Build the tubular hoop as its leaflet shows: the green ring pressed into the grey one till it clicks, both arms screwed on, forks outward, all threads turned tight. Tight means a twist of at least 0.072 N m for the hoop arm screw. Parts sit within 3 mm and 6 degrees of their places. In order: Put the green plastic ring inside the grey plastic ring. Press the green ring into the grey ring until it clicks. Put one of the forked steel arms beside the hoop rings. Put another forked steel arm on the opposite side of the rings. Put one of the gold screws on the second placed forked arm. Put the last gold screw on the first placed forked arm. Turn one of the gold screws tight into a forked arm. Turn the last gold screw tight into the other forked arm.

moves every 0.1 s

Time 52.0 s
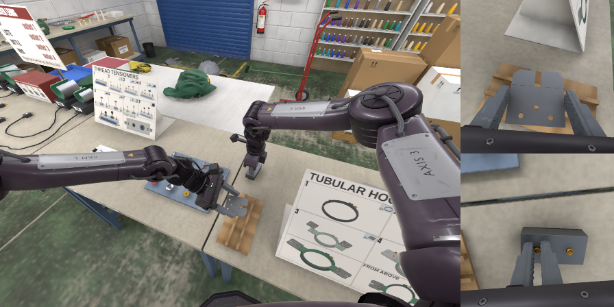C547 R520652362500600500539500592008e564548311 L502638317575564485481499402067e397556284 E493547

hold
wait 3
R501492498e496494500 L494497503
R501483498 L486495508
R500473499 L477492514
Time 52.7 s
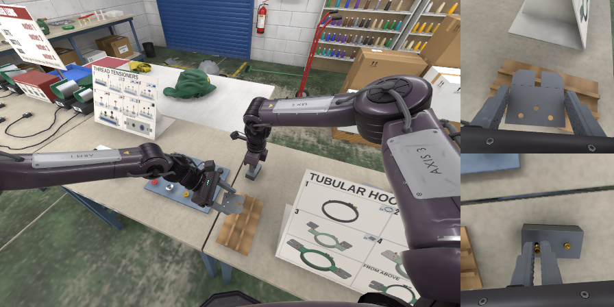C547 R520648361499600500539500592008e565545310 L498637319575564485481499402067e395555282 E493547

R500470498 L471491517
R500474499 L466490521
R500482499 L463490524
R500491499 L466492523
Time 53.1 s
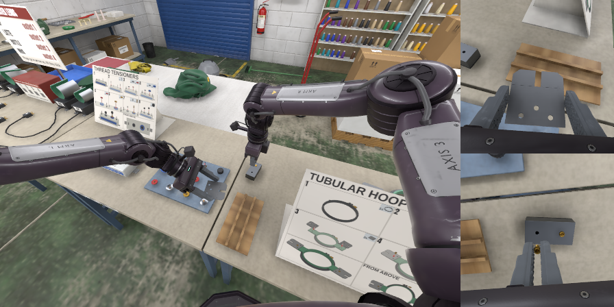C547 R520638361500600500539500592008e567539309 L483633330576564485481500402067e392551280 E493547

R501497499 L471495519
L479501513
L487504507
L495503502
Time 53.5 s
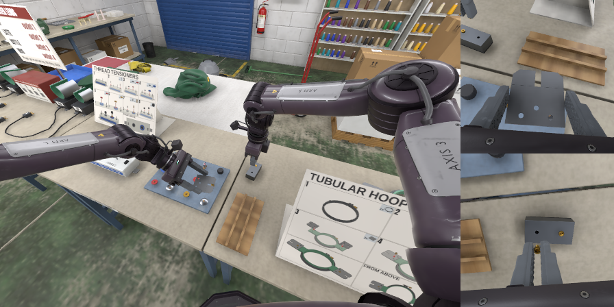C547 R520638361500600500539500592008e567538309 L474634335575564485481499402067e392550279 E493547

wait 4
L501499499
R501500498
L501499499
hold
R501499499
hold
